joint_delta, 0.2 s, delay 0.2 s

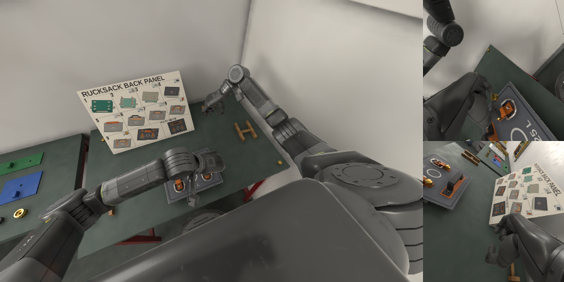R joints 45 33 -27 75 76 -88 -57, 522 -236 957, -1 0 -100, 26 97 0, 15, tips 17 26 106, 17 68 108, 6 43 74, -10 40 66, -22 39 60. L joints 48 14 -80 118 41 -68 -8, 268 -121 929, 26 -4 -96, 14 99 0, 5, tips 18 -32 107, 18 -60 108, 7 -44 66, -10 -41 59, -21 -41 54. Torso joints 383. Base. Head -23 55. Camera 59 -29 1464, 53 -22 -82, -39 -92 0

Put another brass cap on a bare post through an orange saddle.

R500500500499500500499499t500500500i500500500m500500500r500500500l500500500 L471530505525438485559496t500498499i501504498m500500500r500500500l501501501 B500500500
